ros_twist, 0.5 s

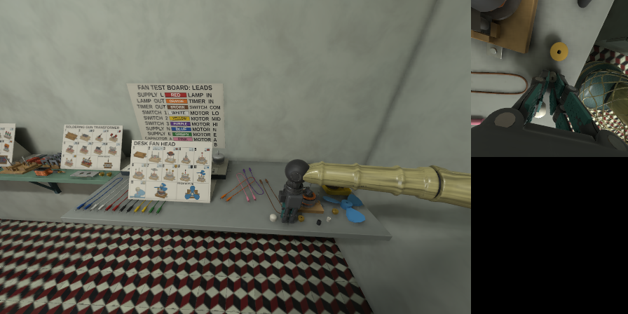R 624 -218 23, 0 0 -100, -100 6 0, 13. Base. Camera 142 0 556, 89 1 -46, 1 -100 0

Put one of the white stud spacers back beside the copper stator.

twist: {linear: {x: 0.011, y: -0.005, z: 0.041}, angular: {x: 0.00, y: 0.00, z: 0.00}}
gripper: {position: 0.008}
cmd_vel: {linear: {x: 0.000, y: 0.000}, angular: {z: 0.000}}
